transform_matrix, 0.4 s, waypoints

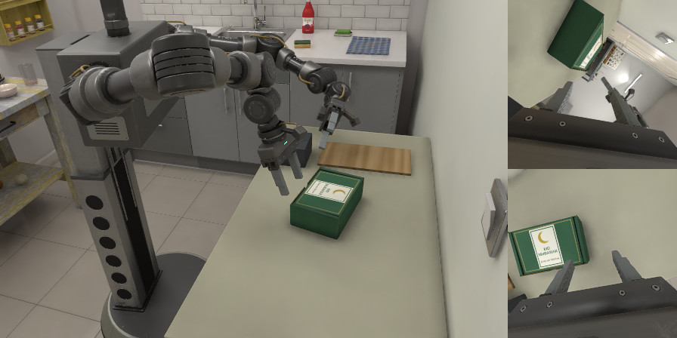R 554 -266 164, 32 -13 -94, -36 -93 0, 70. L 642 14 145, -16 -95 -26, 28 -29 92, 70. Base. Camera 615 -1099 734, -15 83 -53, 99 15 -5
right matrix: 0.876 -0.359 0.323 0.554 -0.337 -0.933 -0.125 -0.266 0.346 0.001 -0.938 0.164; gripper: 0.070
left matrix: 0.948 0.275 -0.162 0.642 -0.078 -0.294 -0.953 0.014 -0.310 0.915 -0.257 0.145; gripper: 0.070
base: 0.000 0.000 0.000

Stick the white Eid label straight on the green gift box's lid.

done
